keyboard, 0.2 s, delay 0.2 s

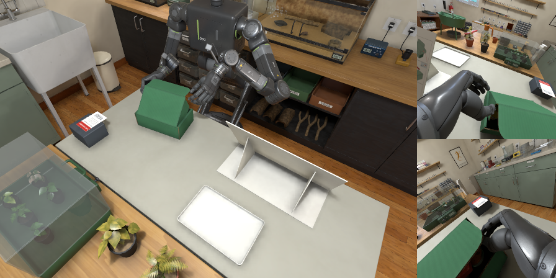R -291 753 962, 0 47 -88, -100 0 -1, 0, tips 18 39 124, 24 55 126, 6 53 125, -10 43 56, -22 42 51. L -65 658 848, -75 66 3, 1 -3 100, 36, tips 15 -21 124, 21 -72 125, 4 -72 125, -12 -73 121, -27 -75 109. Base. Camera 1660, 1 75 67, 100 -1 0

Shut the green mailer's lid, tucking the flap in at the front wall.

L> a28 r10 w11 k1 e11 l6 z14 thumb 0 2 0 index 0 -3 0 middle 0 -3 0 ring 0 -3 0 little 0 -3 0
